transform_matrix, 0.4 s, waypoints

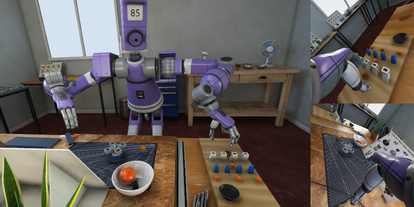R 416 -258 171, 0 -1 -100, 70 71 -1, 96, tips 15 -12 123, 21 106 124, 4 106 125, -13 107 122. L 434 425 93, 0 -1 -100, -52 -85 0, 62, tips 15 -9 124, 24 -85 125, 7 -85 125, -10 -40 66. Base. Camera 1081 223 479, -94 -11 -32, -11 99 -4
right matrix: -0.711 0.703 -0.001 0.416 0.703 0.711 -0.006 -0.258 -0.004 -0.005 -1.000 0.171; gripper: 0.096; thumb: 0.015 -0.012 0.123; index: 0.021 0.106 0.124; middle: 0.004 0.106 0.125; ring: -0.013 0.107 0.122
left matrix: 0.854 -0.521 0.001 0.434 -0.521 -0.854 -0.006 0.425 0.004 0.005 -1.000 0.093; gripper: 0.062; thumb: 0.015 -0.009 0.124; index: 0.024 -0.085 0.125; middle: 0.007 -0.085 0.125; ring: -0.010 -0.040 0.066
base: 0.000 0.000 0.000

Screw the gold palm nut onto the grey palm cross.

right matrix: -0.712 0.703 0.003 0.416 0.703 0.712 0.002 -0.258 0.000 0.004 -1.000 0.171
left matrix: 0.940 -0.341 -0.001 0.427 -0.341 -0.940 -0.003 0.458 0.000 0.003 -1.000 0.087; thumb: 0.015 -0.008 0.124; middle: 0.007 -0.086 0.125
